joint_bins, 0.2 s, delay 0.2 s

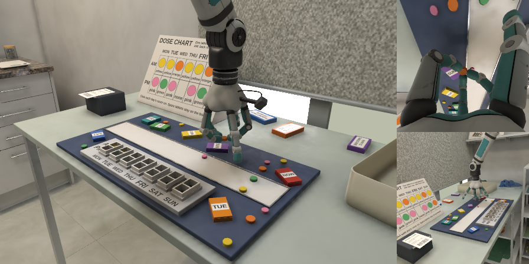R joints 1 58 88 0 33 -133, 643 -7 69, 1 0 -100, -68 74 -1, 14, tips 0 -15 132, 99 -32 140, 9 12 132, -9 12 132, -101 -33 138. Torso joints 896. Base. Camera 151 -470 383, 61 69 -40, 75 -66 -1

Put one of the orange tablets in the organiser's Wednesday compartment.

117 117 153 127 115 149 17 128 128 128 128 128 128 128 128 128 128 128 128 127 128 127 128 128 128 128
